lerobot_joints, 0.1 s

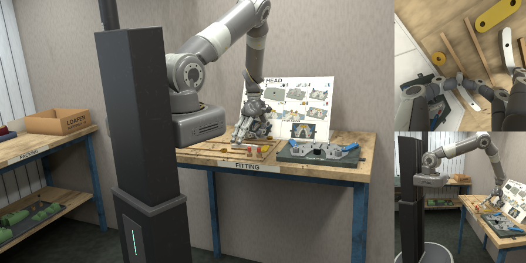R joints -1 59 31 90 -52 51 -137, 612 228 25, -2 0 -100, -99 14 2, 8, tips 0 -18 158, 30 117 164, 0 13 160, -30 105 172. Torso joints 852. Base. Camera -561 -864 523, 59 76 -27, 77 -63 -9
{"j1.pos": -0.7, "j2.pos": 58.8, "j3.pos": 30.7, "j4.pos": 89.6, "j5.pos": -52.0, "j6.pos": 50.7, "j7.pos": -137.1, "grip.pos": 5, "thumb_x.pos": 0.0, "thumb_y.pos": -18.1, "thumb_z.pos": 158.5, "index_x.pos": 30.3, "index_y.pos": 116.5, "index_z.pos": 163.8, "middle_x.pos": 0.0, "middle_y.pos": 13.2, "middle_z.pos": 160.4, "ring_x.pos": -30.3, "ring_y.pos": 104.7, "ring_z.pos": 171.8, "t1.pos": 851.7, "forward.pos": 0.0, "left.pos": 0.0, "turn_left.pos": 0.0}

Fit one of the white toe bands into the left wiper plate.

{"j1.pos": -0.7, "j2.pos": 58.2, "j3.pos": 30.5, "j4.pos": 90.5, "j5.pos": -52.2, "j6.pos": 49.4, "j7.pos": -136.1, "grip.pos": 0, "thumb_x.pos": 0.0, "thumb_y.pos": -7.1, "thumb_z.pos": 152.1, "index_x.pos": 30.3, "index_y.pos": 109.5, "index_z.pos": 168.9, "middle_x.pos": 0.0, "middle_y.pos": -3.5, "middle_z.pos": 150.2, "ring_x.pos": -30.3, "ring_y.pos": 101.0, "ring_z.pos": 174.1, "t1.pos": 851.6, "forward.pos": 0.0, "left.pos": 0.0, "turn_left.pos": 0.0}
